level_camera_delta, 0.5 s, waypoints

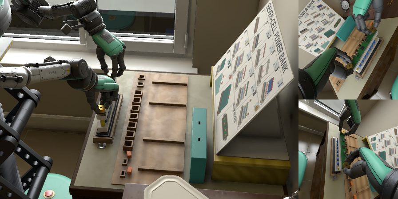R -136 790 984, 2 100 1, 57 -2 82, 16, tips 14 31 124, 24 62 126, 7 61 126, -10 40 58, -22 41 53. L -119 791 1158, 2 100 -1, -82 2 57, 16, tips 16 -31 124, 25 -60 126, 7 -62 125, -10 -41 58, -22 -41 53. Base. Camera 1714, 0 61 79, 100 0 0

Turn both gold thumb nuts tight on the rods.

R500500502500577499485t503519494i498489497m499490496r500502498l500500499 L501500502499576500485t501482494i498511496m499509496r500499498l500500499 B500500500
